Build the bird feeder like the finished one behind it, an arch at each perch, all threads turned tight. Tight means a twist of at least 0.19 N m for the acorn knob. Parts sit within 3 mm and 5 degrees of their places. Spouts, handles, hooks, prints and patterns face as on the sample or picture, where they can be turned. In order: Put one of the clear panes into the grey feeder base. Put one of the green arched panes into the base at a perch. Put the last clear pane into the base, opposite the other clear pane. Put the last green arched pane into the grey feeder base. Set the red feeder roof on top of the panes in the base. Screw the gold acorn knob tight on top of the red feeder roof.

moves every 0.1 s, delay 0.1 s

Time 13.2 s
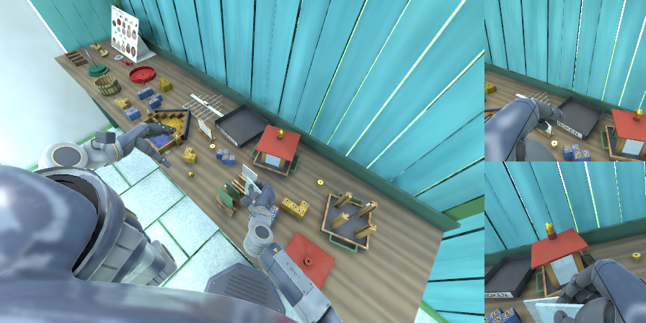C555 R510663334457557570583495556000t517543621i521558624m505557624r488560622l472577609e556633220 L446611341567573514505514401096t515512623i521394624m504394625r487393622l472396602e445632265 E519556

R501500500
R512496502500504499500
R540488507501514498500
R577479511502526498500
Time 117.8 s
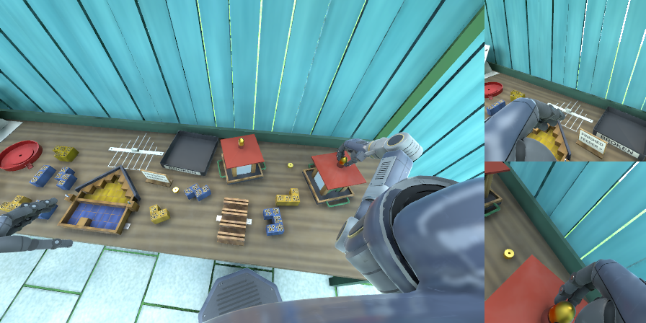C554 R603658364500600499481500598016t514531624i524563626m506561625r490540559l479540553e570627278 L392611287546573551562514423096t515512623i521394624m504394625r487393622l472396602e436633225 E482554

R499499500500551500500
R500499500500551499500t503514496r500501499l500501499e477504503
R500499500500550499500
R499499500500551500500
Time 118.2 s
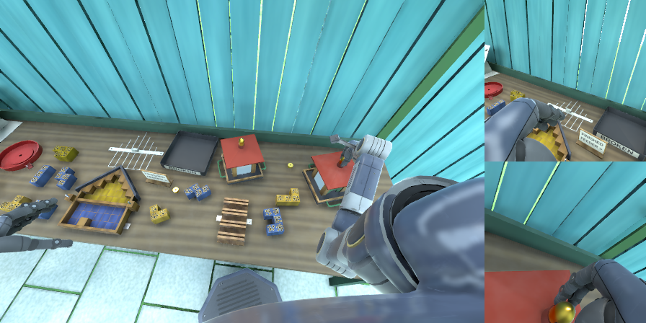C554 R603658364499600500556500583016t514531624i524562626m506561625r490541557l478541552e558631274 L393611287546573551562514423096t515512623i521394624m504394625r487393622l472396602e437633225 E482554

R500499501499552500500r499501499
R500499501499553500500
R500499500499553500500
R501499500499553500500
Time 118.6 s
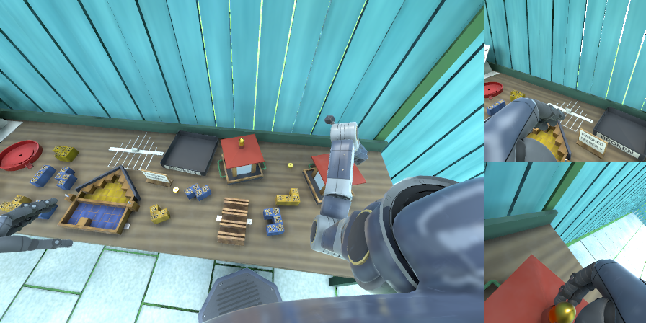C554 R603659364499600501598501518016t514530624i524562626m506561625r490542556l478542551e557628285 L393612287546573551562514423096t515512623i521394624m504394625r487393622l472396602e437633225 E482554

R501499501499554500500
R501498500499554500500
R501498500499553500500
R500498500499543500500t505515496m500495499r500501500
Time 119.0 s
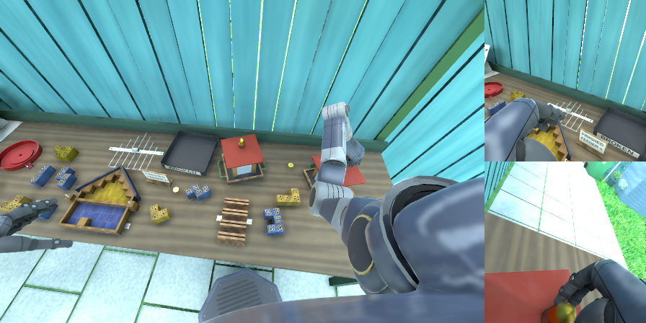C554 R604659364500600501581500441016t513530624i524561625m506561625r490542556l478542551e558617305 L393612287546573551562514423096t515512623i521394624m504394625r487393622l472396602e437633225 E482554

R500498500499522501500
hold
Rt506515496m500494498
hold
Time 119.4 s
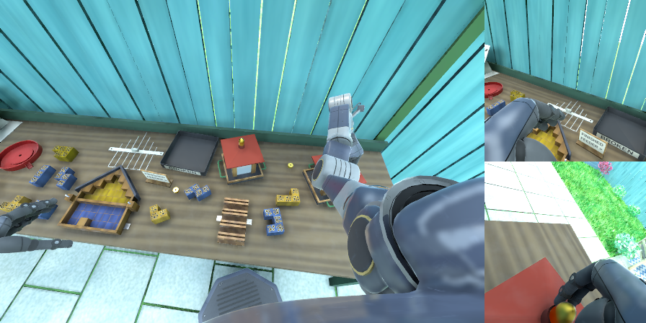C554 R603658364500600500552500415016t513530624i524562626m506561626r490543556l478542551e560607315 L393612287546573551562514423096t515512623i521394624m504394625r487393622l472396602e437633225 E482554

R500500499500500500500
hold
hold
hold
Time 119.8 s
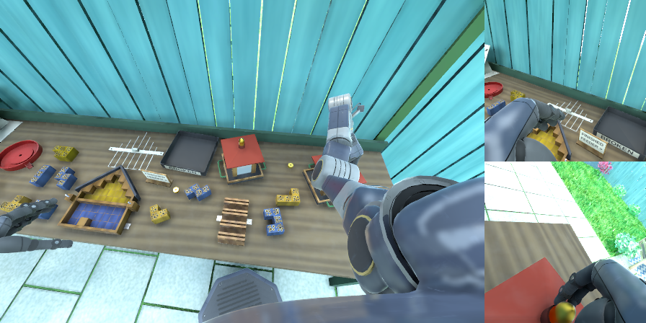C554 R603659364501600500552500414016t514530624i524562626m506561625r490543556l478542551e560607315 L393612287546573551562514423096t515512623i521394624m504394625r487393622l472396602e437633225 E482554

R501499500500498501500t504510497i499495498m500497498
R501499500500492501500t501502500i500499500m500499500
R502499500500475501500t500499500i500501500m500501500
R501499500500458501500t500498500i500502500m500503500
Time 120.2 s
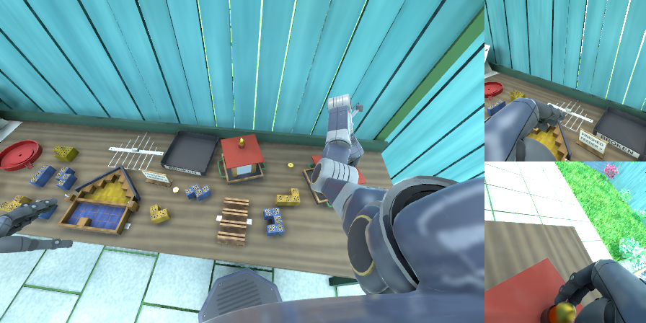C554 R603658364501600501560500420018t514529625i524563626m506562626r490543556l478542551e559609313 L393612287546573551562514423096t515512623i521394624m504394625r487393622l472396602e437633225 E482554

R500500500499450500500t500497500i500504500m500503500
R499499499499449500500t500496500i500506500m500506500r500500501l500500501
R499499499500450500500t501494500i500506500m500506500r500498503l501498503
R499499499500450500500r500497504l500499503
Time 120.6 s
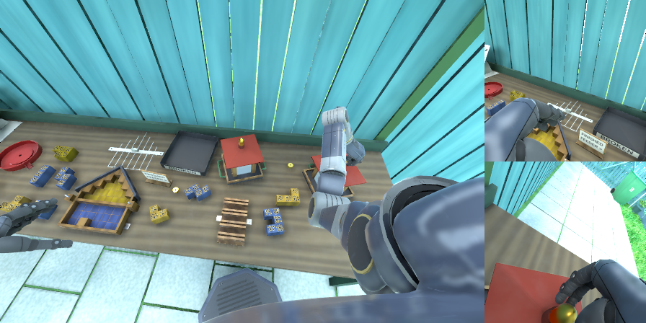C554 R603659364500600500598500482027t514525625i524567626m506567626r490543557l478542551e557623296 L393611287546573551562514423096t515512623i521394624m504394625r487393622l472396602e437633225 E482554

R499499499500449500500t501499500r500497505l501498505
R500499499501449500500r500499506
R500499499501451500500t500502500l500500503
R500500499500452500500r500501503l500500502
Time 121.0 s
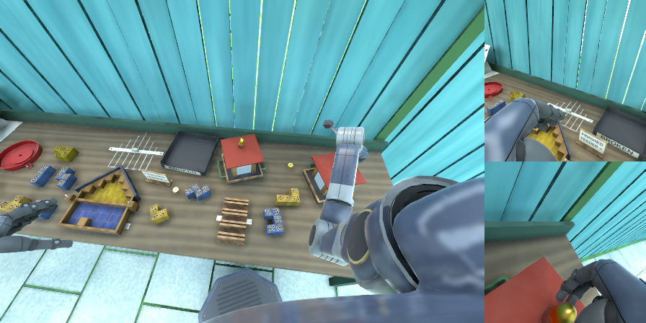C554 R603658364500600500583500556032t515523625i524570626m506570625r490540563l478539557e556630280 L393612287546573551562514423096t515512623i521394624m504394625r487393622l472396602e437633225 E482554

R501500499500452500500r500500502l500500502
R501499499500452500500
R501499500500451500500r500500501
R501500499500449501500l501500501e529490513
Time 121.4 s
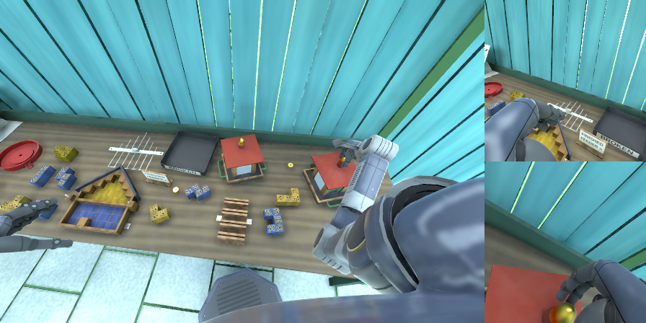C554 R603658364500600499524501597031t515524625i524570626m506570625r490540566l478539559e558630276 L393612287546573551562514423096t515512623i521394624m504394625r487393622l472396602e437633225 E482554

R501500499500449501500
R501499499501449500500
R500499499501449500500
R500499499500449500500
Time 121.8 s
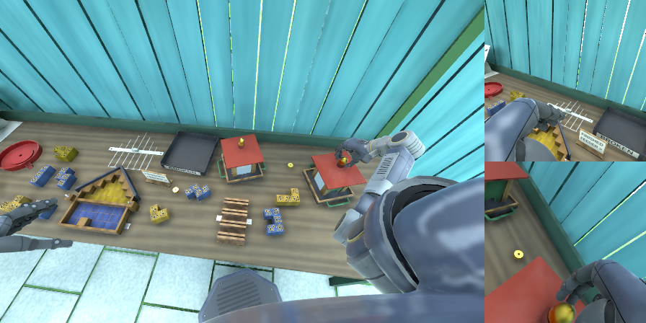C554 R603659364500600500449500586031t515524625i524570626m506570625r490540566l479539560e572624283 L392611287546573551562514423096t515512623i521394624m504394625r487393622l472396602e436633225 E482554

R500499499500449500500
R500499499500451500500
R500498498500467500500
hold
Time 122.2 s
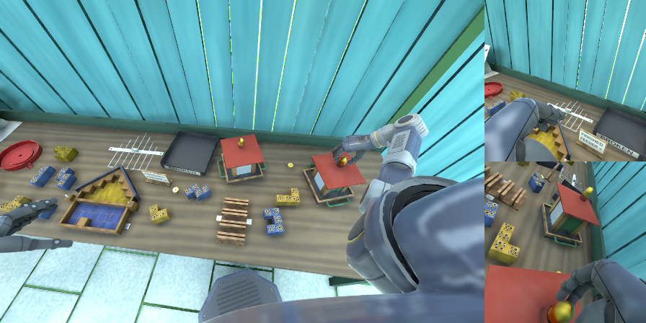C554 R603658364500600500405500530031t515524625i524570626m506570625r490540566l479539560e586609297 L392611287546573551562514423096t515512623i521394624m504394625r487393622l472396602e436633225 E482554

R499500497500498500500
hold
Rt500504500i500497500m500497500
Rt500506500i500494500m500495500
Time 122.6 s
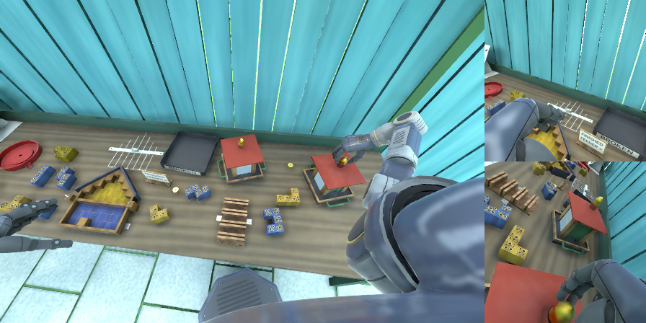C554 R603658364500600500403500525031t515524625i524570626m506570625r490540566l479539560e587606299 L393611287546573551562514423096t515512623i521394624m504394625r487393622l472396602e437633225 E482554

Rt500506500m500495500
Rt500506500i500494500m500495500
Rt500505500i500494500m500495500
Rt500500499i500499500m500495500
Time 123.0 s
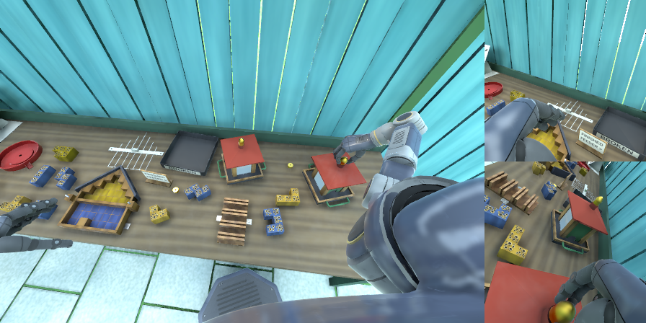C554 R603659364500600500403500525019t515530625i524564626m506564626r490540566l479539560e587606299 L392611287546573551562514423096t515512623i521394624m504394625r487393622l472396602e436633225 E482554

Rt500503499i500497499m500499499
R500499499t501509497i499495498m500497498r500500499l500500499
Rt501515496i499492498m500495497r500500497l500500497
Rt502515496
R499498499500501500500r500500497
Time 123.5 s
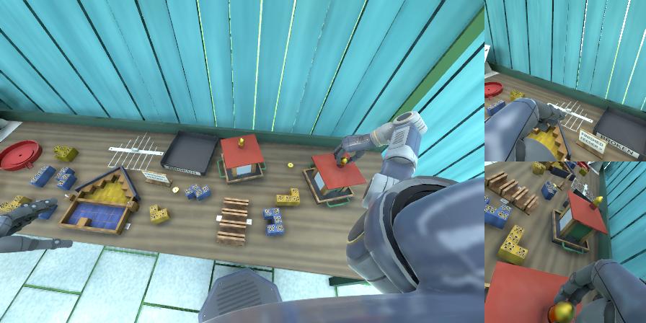C554 R603659364500600500403500525017t515531624i524563626m506562625r490540564l479539558e587606299 L392611287546573551562514423096t515512623i521394624m504394625r487393622l472396602e436633225 E482554

R499499498500507500500i498492497m500494498r500500497l501501498
R499499498500515500500l501501498
R499499498500530500500r500500497l501501498
R499499498500545500500i499492498r500500497l500500498
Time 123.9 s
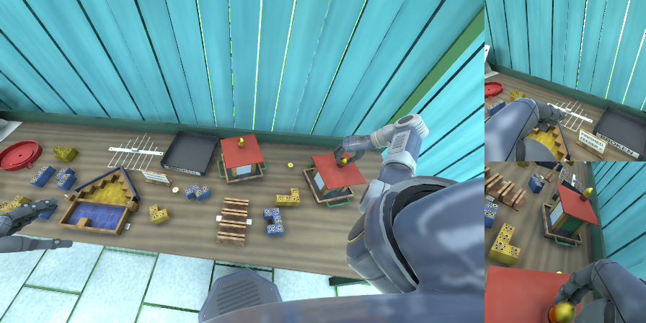C554 R603659364500600499409500541016t514531624i524563625m506562625r490540561l479540555e586609297 L392611287546573551562514423096t515512623i521394624m504394625r487393622l472396602e436633225 E482554

R499499498501553500500
R499499499500555500500t503516496i499491498r500501497l500500498
R498499499500555500500l500501498
R498499499500554500500
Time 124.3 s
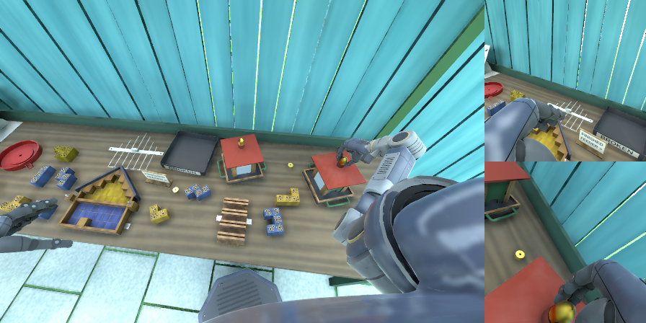C554 R603659364499600499467501594016t514531625i524563626m506562625r490540558l479541553e572624284 L392611287546573551562514423096t515512623i521394624m504394625r487393622l472396602e436633225 E482554

R498499499500553500500r500501499l500501499
R498499500500553499500
R499499500500552499500e472504501
R499499500500552499500t504515495i498491497m499493497r499501499l500500499e472500513
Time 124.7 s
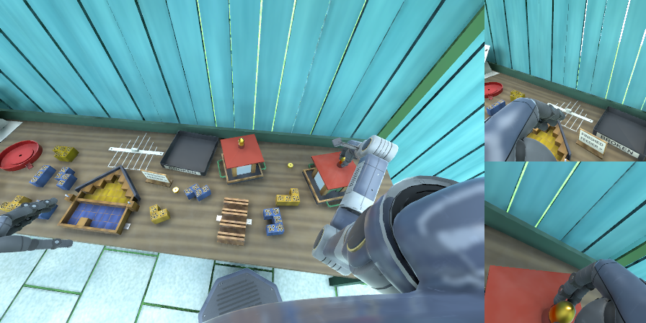C554 R603659363499600500546501589016t514531625i525563626m506562625r490542557l478542552e558631276 L392611287546573551562514423096t515512623i521394624m504394625r487393622l472396602e436633225 E482554

R499499501500553499500
R499499501500554500500
R500499500499554500500
R500499500499554500500
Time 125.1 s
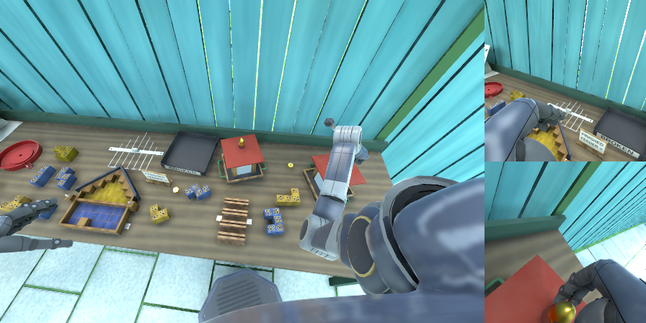C554 R603659363499600501596501528016t515531625i524562626m506561625r490542556l478542551e550629283 L393612287546573551562514423096t515512623i521394624m504394625r487393622l472396602e437633225 E482554

R500499501499555499500
R500499501499555500500m500496498r500501500
R500499500499555500500
R501499500499555500500
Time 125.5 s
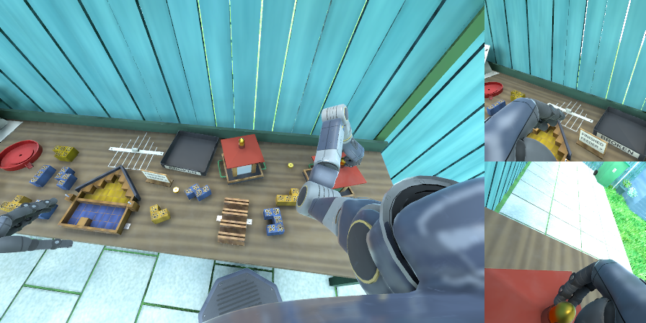C554 R603659364500600501585501448016t514530624i524562626m506561625r490543556l478542551e550620302 L393612287546573551562514423096t515512623i521394624m504394625r487393622l472396602e437633225 E482554

R501498500499540500500
R500498499499517500500
R500498499
hold
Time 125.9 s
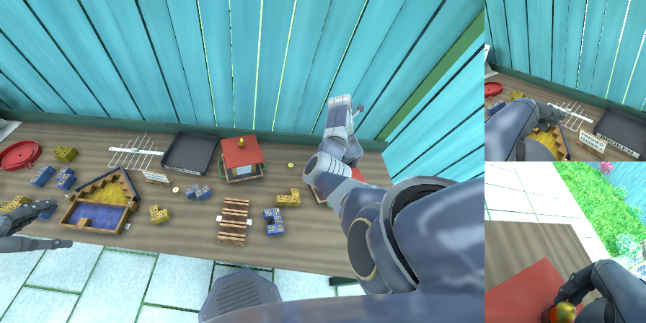C554 R603659363501600500552500415016t514530624i524562626m506561625r490543556l478542551e554607316 L393612287546573551562514423096t515512623i521394624m504394625r487393622l472396602e437633224 E482554

Rt505516496i499492498
Rt502508498i499496499m500498499
R501499499500497501500t499500500i499500500m500501500
R501499499500482501500t500498500i500502500m500502500
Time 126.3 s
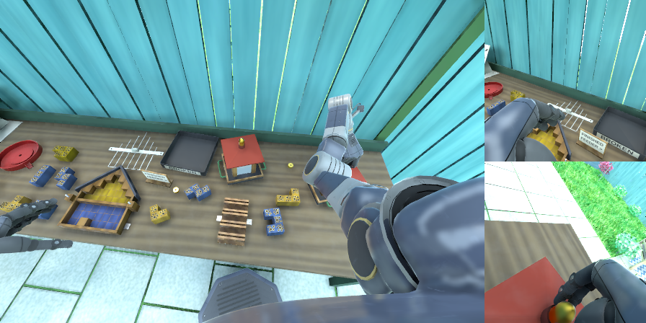C554 R603659363501600500553500415017t514530625i524562626m506562625r490543556l478542551e554606316 L393612287546573551562514423096t515512623i521394624m504394625r487393622l472396602e437633225 E482554

R500499500500462500500t500498500i500503500m500503500
R499499499499451500500t501497500i500504500m500504500
R499499499499448500500t501495499i500507499m500506500r500499502l500499502
R499499499500448500500t501496500i500505500r500497504l500499503
